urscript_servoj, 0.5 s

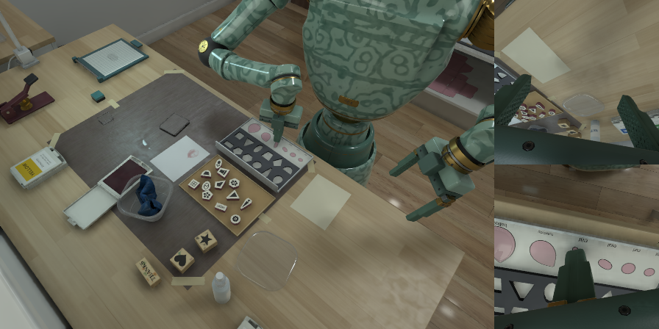R joints 41 39 -62 133 96 -134 115, 319 -149 24, 1 0 -100, -18 98 0, 0. L joints 81 61 -71 123 108 -85 24, 467 196 177, 21 -36 -91, 86 50 0, 100. Torso joints 271. Base. Camera 951 60 753, -54 -26 -80, -46 89 2
servoj([0.7134, 0.6847, -1.0898, 2.3192, 1.6690, -2.3305, 2.0088]) # right
rq_move(255) # right
servoj([1.4124, 1.0703, -1.2464, 2.1386, 1.8808, -1.4852, 0.4204]) # left
rq_move(23) # left
set_torso([0.271])
set_base([0.000, 0.000, 0.0000])

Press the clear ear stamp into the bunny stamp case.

servoj([0.7018, 0.6686, -1.0770, 2.2749, 1.6356, -2.3064, 1.9570]) # right
servoj([1.4122, 1.0696, -1.2464, 2.1373, 1.8807, -1.4852, 0.4197]) # left
set_base([0.000, 0.000, -0.0002])
